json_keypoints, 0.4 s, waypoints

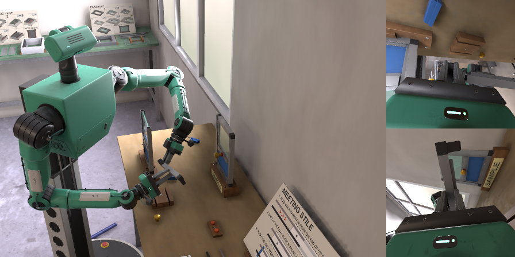R 421 112 162, 53 79 31, 36 13 -93, 19. L 349 207 125, -22 -59 -78, 78 -58 22, 14. Base. Camera 1169 -1200 1253, -37 78 -50, 91 42 -1
{"right": {"points": [357.3, 17.2, 124.5, 413.8, 109.6, 179.8, 427.7, 114.5, 143.5]}, "left": {"points": [375.3, 277.7, 218.1, 362.7, 197.2, 128.4, 336.0, 217.1, 120.8]}, "base": [0.0, 0.0, 0.000]}

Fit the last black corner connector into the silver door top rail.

{"right": {"points": [357.6, 17.1, 124.6, 417.3, 110.6, 171.4, 424.6, 113.2, 152.4]}, "left": {"points": [382.7, 271.5, 217.5, 363.9, 194.9, 126.5, 348.2, 206.6, 122.1]}}
